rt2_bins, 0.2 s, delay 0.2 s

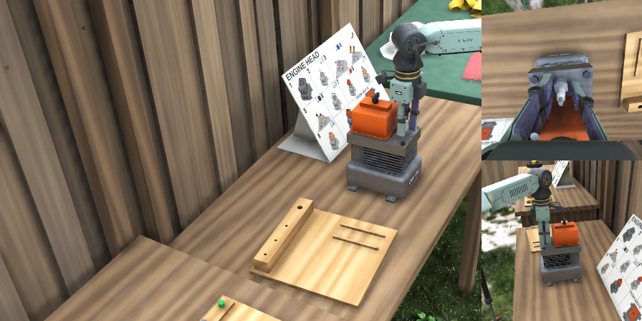R 577 22 194, 0 0 -100, -30 95 0, 28. Base. Camera -440 1065 1088, 73 -39 -56, -53 -84 -11

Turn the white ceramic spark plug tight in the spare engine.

0 128 128 150 128 128 128 195 128 128 128
